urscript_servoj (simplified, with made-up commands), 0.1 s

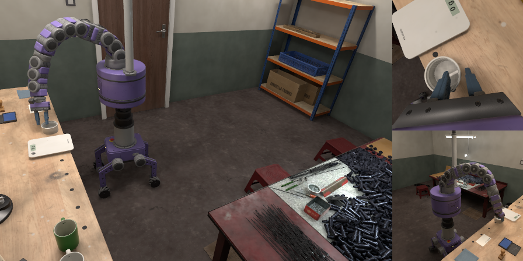R joints -14 22 -8 22 72 10 65, 532 320 304, 3 44 -90, 98 -17 -6, 37. Torso joints 167. Base. Camera 337 1944 1241, -38 -75 -53, -91 39 10
servoj([-0.2395, 0.3771, -0.1454, 0.3851, 1.2598, 0.1760, 1.1337])
rq_move(156)
set_torso([0.167])
set_base([0.000, 0.000, 0.0000])

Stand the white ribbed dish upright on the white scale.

servoj([-0.2493, 0.3927, -0.1433, 0.3759, 1.2669, 0.1690, 1.1299])
rq_move(164)
